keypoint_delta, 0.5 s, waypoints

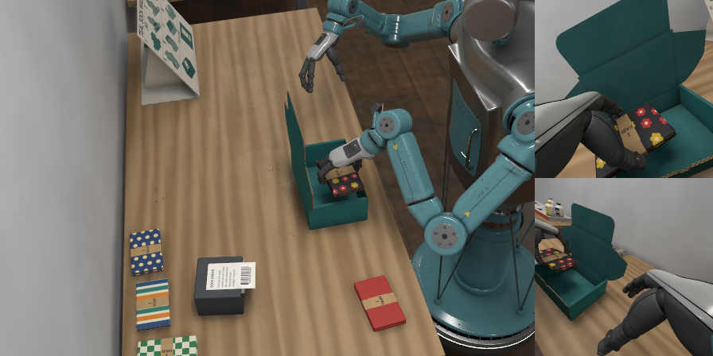R 87 1149 1519, 17 91 -39, -92 0 -40, 91, tips 15 -6 125, 21 100 126, 4 100 126. L 103 1204 1211, -8 96 26, 95 0 30, 75, tips 15 -3 125, 21 -92 126, 4 -93 125. Base. Camera 2119, -5 71 71, 100 7 0

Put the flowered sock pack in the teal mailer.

R500500500496500498504500502t500500500i500501500m500500500 L488500552498500487520500521t501483500i500511501m500506500 B500500500
